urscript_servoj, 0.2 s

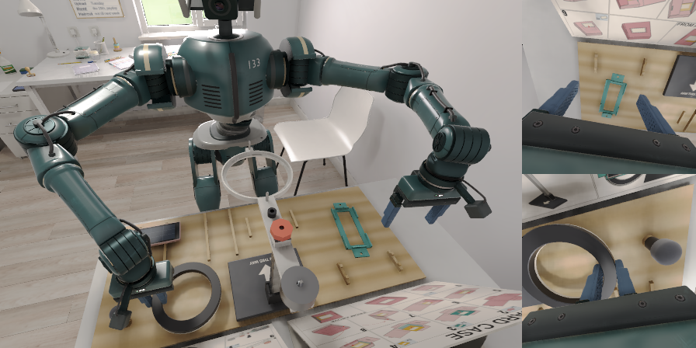R joints 87 41 -106 77 -89 72 37, 538 -263 59, 0 0 -100, 0 -100 0, 22. L joints 96 45 -93 71 94 -93 17, 558 325 212, -1 0 -100, -14 -99 0, 96. Torso joints 367. Base. Camera 815 -89 659, -72 18 -67, 23 97 1
servoj([1.5120, 0.7076, -1.8545, 1.3435, -1.5447, 1.2494, 0.6385]) # right
rq_move(204) # right
servoj([1.6798, 0.7927, -1.6303, 1.2399, 1.6369, -1.6210, 0.3047]) # left
rq_move(32) # left
set_torso([0.367])
set_base([0.000, 0.000, 0.0000])

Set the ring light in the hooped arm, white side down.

servoj([1.6260, 0.7516, -1.8585, 1.4354, -1.4957, 1.3319, 0.6692]) # right
rq_move(255) # right
servoj([1.6425, 0.8448, -1.6357, 1.3561, 1.6211, -1.5785, 0.3677]) # left
set_torso([0.365])
set_base([0.000, 0.000, 0.0001])
